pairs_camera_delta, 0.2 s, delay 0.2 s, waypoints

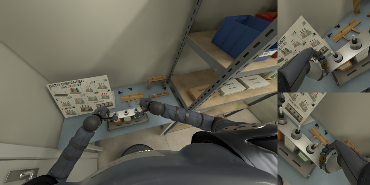R 36 120 679, 0 58 82, -41 -74 53, 21, tips 13 28 124, 24 63 125, 6 65 125, -10 40 62, -21 39 56. L -220 168 646, -1 58 82, 17 80 -57, 21, tips 16 -31 123, 23 -66 125, 6 -66 125, -10 -40 62, -21 -40 56. Base. Camera 764, 0 -58 -82

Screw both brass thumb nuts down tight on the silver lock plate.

R: position x=-2 y=-1 z=+0 rotation rx=+0.3 ry=+24.7 rz=+35.3 grip=-16 thumb thumb_x=+4 thumb_y=+11 thumb_z=-3 index index_x=-1 index_y=-4 index_z=-1 middle middle_x=+0 middle_y=-6 middle_z=-1 ring ring_x=+0 ring_y=+0 ring_z=-3 little little_x=+0 little_y=+0 little_z=-3 | L: position x=+0 y=-1 z=+0 rotation rx=+0.0 ry=+24.6 rz=+34.3 grip=-15 thumb thumb_x=+0 thumb_y=-9 thumb_z=-2 index index_x=-1 index_y=+5 index_z=-1 middle middle_x=-1 middle_y=+4 middle_z=-1 ring ring_x=+0 ring_y=+0 ring_z=-3 little little_x=+0 little_y=+0 little_z=-2 | base forward=+0 left=+0 turn_left=+0.0
